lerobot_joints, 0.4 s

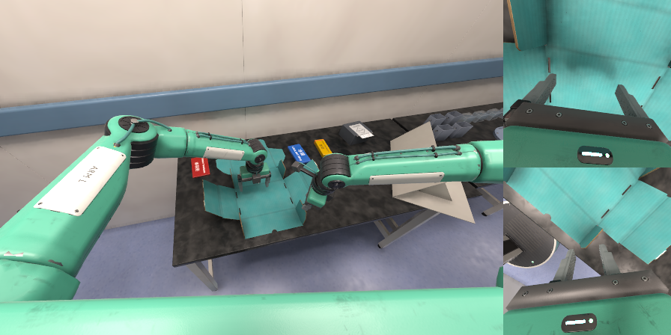R joints 91 52 -116 125 66 -62 15, 472 -209 154, 16 9 -98, 90 -43 11, 42. L joints 83 5 -117 71 92 -62 78, 611 -26 56, -1 1 -100, 19 -98 -1, 105. Torso joints 742. Base. Head -1 49. Camera 134 -3 730, 66 -2 -75, -3 -100 0
{"right_j1.pos": 91.1, "right_j2.pos": 52.0, "right_j3.pos": -116.3, "right_j4.pos": 125.0, "right_j5.pos": 66.4, "right_j6.pos": -62.0, "right_j7.pos": 14.6, "right_grip.pos": 38, "left_j1.pos": 82.8, "left_j2.pos": 4.9, "left_j3.pos": -117.1, "left_j4.pos": 71.2, "left_j5.pos": 92.4, "left_j6.pos": -62.1, "left_j7.pos": 78.4, "left_grip.pos": 96, "t1.pos": 741.7, "forward.pos": 0.0, "left.pos": 0.0, "turn_left.pos": 0.0, "pan.pos": -1.5, "tilt.pos": 48.7}

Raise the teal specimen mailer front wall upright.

{"right_j1.pos": 85.7, "right_j2.pos": 55.0, "right_j3.pos": -125.4, "right_j4.pos": 132.4, "right_j5.pos": 40.4, "right_j6.pos": -60.9, "right_j7.pos": 1.4, "right_grip.pos": 38, "left_j1.pos": 77.1, "left_j2.pos": 2.5, "left_j3.pos": -117.7, "left_j4.pos": 64.1, "left_j5.pos": 90.3, "left_j6.pos": -59.5, "left_j7.pos": 75.8, "left_grip.pos": 96, "t1.pos": 741.5, "forward.pos": 0.2, "left.pos": -0.1, "turn_left.pos": 0.0, "pan.pos": -1.5, "tilt.pos": 48.7}
